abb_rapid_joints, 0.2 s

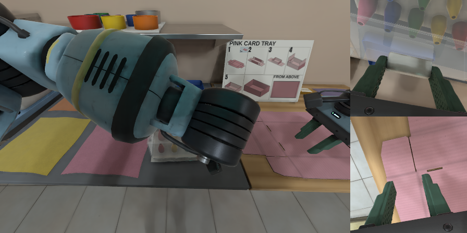R joints 146 75 -99 121 -77 99 -45, 412 -367 112, 1 1 -100, 100 1 1, 38. L joints 144 5 -95 117 -112 97 117, 457 -34 141, 71 6 -71, -9 100 -1, 59. Torso joints 349. Base. Head 2 44. Camera 216 2 394, 72 2 -70, 3 -100 0
T_ROB_R: MoveAbsJ [145.7,75.1,-99.2,120.8,-77.2,98.7,-44.5], vmax, fine, tool0;
T_ROB_R: g_MoveTo 37.8;
T_ROB_L: MoveAbsJ [143.5,4.5,-95.0,117.1,-111.9,97.3,117.1], vmax, fine, tool0;
T_ROB_L: g_MoveTo 59.5;
Set_torso [349.3];
Set_base [0.0,0.0,0.0];
Set_head [1.6,44.1];

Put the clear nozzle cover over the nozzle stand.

T_ROB_R: MoveAbsJ [145.8,75.1,-99.2,120.8,-77.1,98.7,-44.5], vmax, fine, tool0;
T_ROB_L: MoveAbsJ [142.8,4.2,-96.4,117.6,-113.1,96.8,118.3], vmax, fine, tool0;
T_ROB_L: g_MoveTo 49.6;
Set_base [0.2,0.0,0.0];
